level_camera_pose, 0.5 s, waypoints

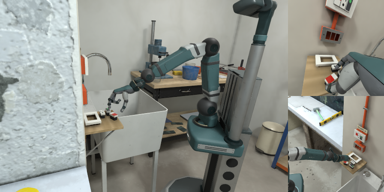R -124 372 856, -22 90 -36, -95 -12 27, 35, tips 15 13 124, 15 81 125, 6 44 75. Base. Camera 437, 2 33 94, 100 -6 0
R469593464478590464405488527035t500500500i500500500m500500500 B500500500

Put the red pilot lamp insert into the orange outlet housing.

R469593466472584454410493543035
